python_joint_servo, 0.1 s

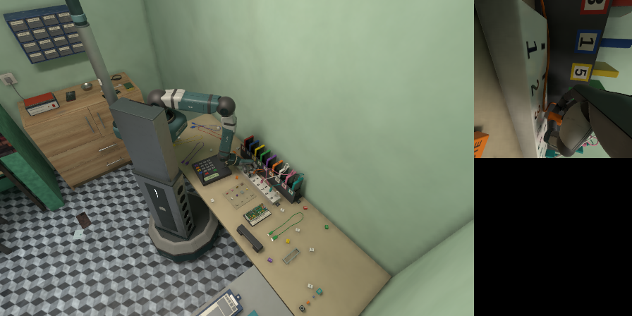R joints 75 84 105 -74 -59, 176 -508 44, -34 -71 -62, 85 -52 12, 2, tips 15 35 106, 18 59 107, 6 45 63. Torso joints 806. Base. Camera -797 -754 1249, 64 24 -73, 37 -93 1
arm.servo_j([1.307, 1.470, 1.831, -1.296, -1.027])
arm.gripper.move(0.002)
arm.move_thumb(0.015, 0.035, 0.106)
arm.move_index(0.018, 0.059, 0.107)
arm.move_middle(0.006, 0.045, 0.063)
torso.move(0.806)
base.move(0.000, 0.000, 0.000)

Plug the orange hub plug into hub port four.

arm.servo_j([1.312, 1.475, 1.820, -1.290, -1.029])
arm.gripper.move(0.000)
arm.move_thumb(0.021, 0.058, 0.091)
arm.move_index(0.022, 0.038, 0.093)
arm.move_middle(0.007, 0.045, 0.064)
